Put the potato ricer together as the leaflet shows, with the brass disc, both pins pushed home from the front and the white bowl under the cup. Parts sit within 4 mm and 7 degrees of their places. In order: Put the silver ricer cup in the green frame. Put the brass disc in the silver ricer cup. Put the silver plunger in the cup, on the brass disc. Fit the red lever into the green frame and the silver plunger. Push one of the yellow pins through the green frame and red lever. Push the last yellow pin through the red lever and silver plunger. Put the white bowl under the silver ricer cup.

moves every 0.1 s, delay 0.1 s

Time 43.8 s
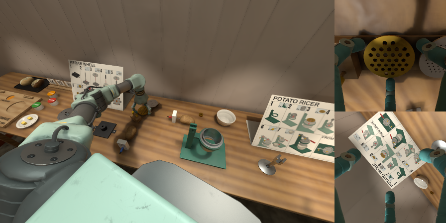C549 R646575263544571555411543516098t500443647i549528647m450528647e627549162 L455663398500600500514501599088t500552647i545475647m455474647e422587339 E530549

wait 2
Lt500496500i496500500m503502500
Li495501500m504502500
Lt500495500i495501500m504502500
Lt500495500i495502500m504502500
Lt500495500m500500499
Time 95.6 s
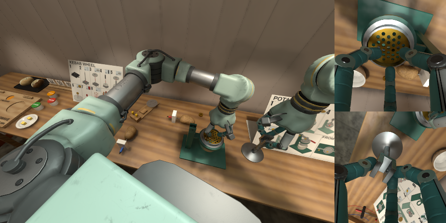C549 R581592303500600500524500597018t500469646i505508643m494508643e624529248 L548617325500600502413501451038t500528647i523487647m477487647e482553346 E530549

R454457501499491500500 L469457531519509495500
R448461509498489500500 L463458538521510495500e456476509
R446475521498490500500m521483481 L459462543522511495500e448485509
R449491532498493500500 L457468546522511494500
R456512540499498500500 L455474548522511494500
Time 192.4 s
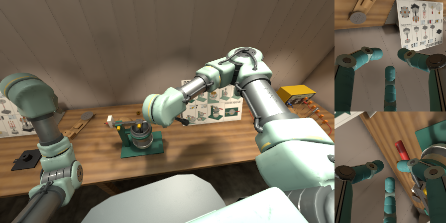C546 R495600349501576564420540455026t500479646i518511646m482510646e554543339 L374588343442567546438500421028t500522646i519489647m481489647e414609281 E483545

R540466550502506498500e549502491
R544472549504505499500e548507489
R548482543506505499500e549515488
R549493536507505500500
R543501525506504500500
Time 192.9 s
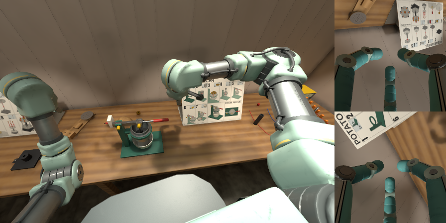C546 R512588369508574566418543462026t500479646i518511646m482510646e575541335 L374587343442567546438500421028t500522646i519489647m481489647e415608282 E483545

R533504515505503501500
R520503507
hold
hold
hold
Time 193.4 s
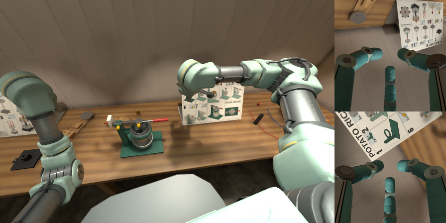C546 R522589375510571570416543467026t500479646i518511646m482510646e587547331 L374586343442567546438500421028t500522646i519489647m481489647e415608282 E483545

R499499498
hold
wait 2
R498499498
hold
hold
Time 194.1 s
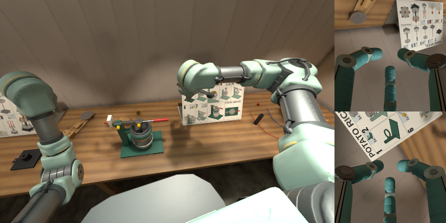C546 R522589375510571570416544467026t500479646i518511646m482510646e587547332 L374587343441567546438500421028t500522646i519489647m481489647e415608282 E483545

R499498498
hold
hold
hold
hold
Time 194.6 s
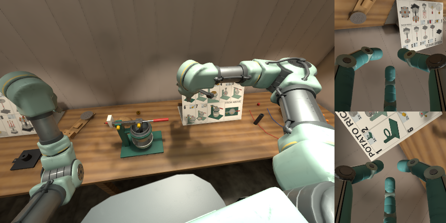C546 R522589374510571570416544467026t500479646i518511646m482510646e586547332 L374587343442567546438500421028t500522646i519489647m481489647e415608282 E483545

hold
hold
hold
hold
hold
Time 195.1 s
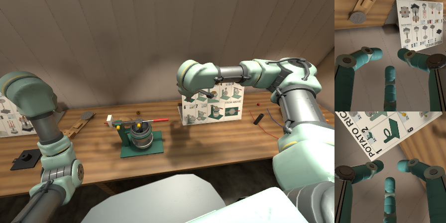C546 R522589374510571570416544467026t500479646i518511646m482510646e586547332 L374587343442567546438500421028t500522646i519489647m481489647e415608282 E483545

done
